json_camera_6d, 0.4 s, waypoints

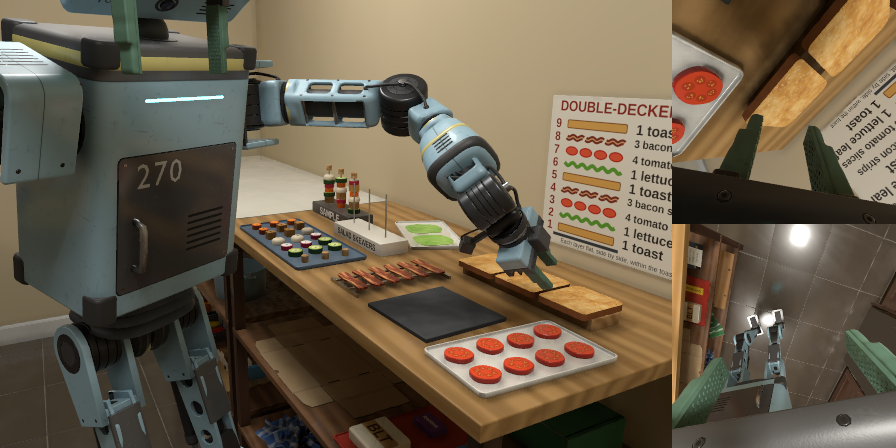R -170 -173 624, 1 97 25, -54 21 -81, 110. L 379 86 1046, 65 58 49, 34 -80 50, 40. Base. Camera 457, 0 -97 -25
{"right": {"position": [-0.170, -0.173, 0.624], "rotation": [0.839, 0.132, -0.528, -0.544, 0.215, -0.811], "gripper": 0.110}, "left": {"position": [0.379, 0.086, 1.046], "rotation": [-0.682, 0.160, 0.714, 0.336, -0.798, 0.500], "gripper": 0.040}, "base": [0.000, 0.000, 0.000]}

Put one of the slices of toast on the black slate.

{"right": {"position": [-0.170, -0.173, 0.624], "rotation": [0.839, 0.132, -0.528, -0.544, 0.215, -0.811], "gripper": 0.110}, "left": {"position": [0.395, 0.124, 1.061], "rotation": [-0.451, -0.224, 0.864, 0.526, -0.849, 0.055], "gripper": 0.040}, "base": [0.000, 0.000, 0.000]}
